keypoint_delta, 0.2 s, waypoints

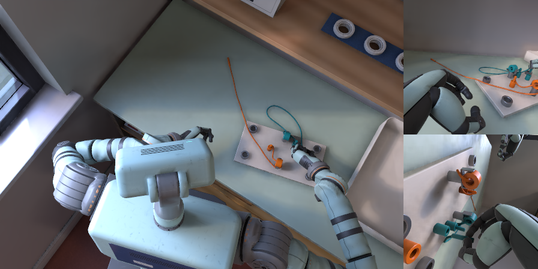R 335 1274 396, 32 64 70, -89 -5 45, 0, tips 15 30 91, 16 45 92, 6 37 56. L 35 1265 398, 73 62 -30, -37 0 -93, 8, tips 15 -25 90, 15 -54 92, 6 -36 62. Base. Camera 1342, 1 95 33, 100 -1 0

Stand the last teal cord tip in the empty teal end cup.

R501499501502504495494504500t501503499i500496498m500500500 L500500500t500501500i500500500m500500500 B500500500
